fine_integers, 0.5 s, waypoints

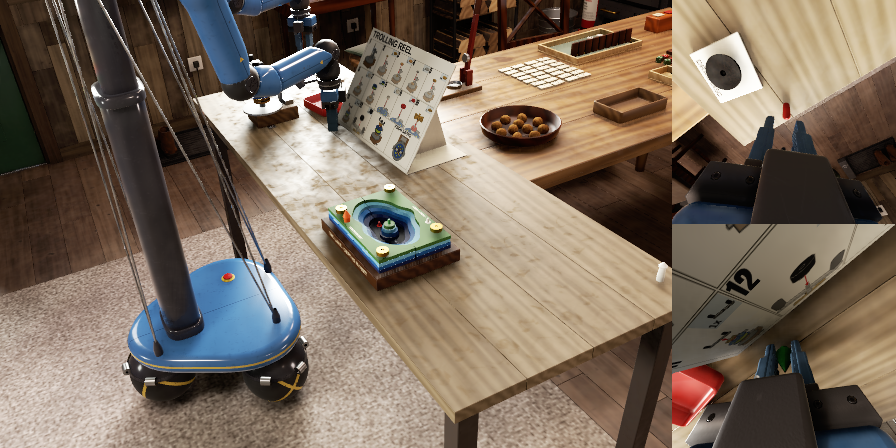R 454 -65 21, 0 0 -100, -49 -87 0, 22. L 593 447 91, 0 0 -100, -70 71 0, 28. Base. Camera -263 -1717 830, 33 77 -54, 90 -43 -8
45413,-6464,2113,30394,-7908,30,2160,59271,44731,9086,-11876,29046,-55,2826,0,0,0

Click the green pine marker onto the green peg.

41020,-24425,6154,30394,-7908,30,29,59256,44727,9098,-11875,29045,-56,2826,2,4,1
